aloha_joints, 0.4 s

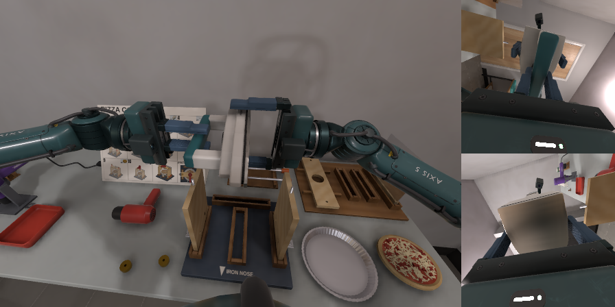R joints 61 43 -58 116 -47 32 37, 399 31 1121, -3 100 1, 0 1 -100, 109. L joints 92 71 -95 120 2 40 -4, 383 92 1121, 0 -100 -1, 0 -1 100, 26. Torso joints 357. Base. Camera 115 10 1298, 78 9 -61, 11 -99 0
[1.609, 1.231, -1.650, 2.095, 0.032, 0.706, -0.064, 0.24, 1.066, 0.743, -1.008, 2.021, -0.813, 0.558, 0.638, 0.99, 0.357, 0.000, 0.000, 0.000]

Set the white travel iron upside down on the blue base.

[1.601, 1.232, -1.644, 2.096, 0.046, 0.706, -0.077, 0.01, 1.065, 0.745, -1.009, 2.024, -0.813, 0.556, 0.638, 0.76, 0.357, 0.000, 0.000, 0.000]
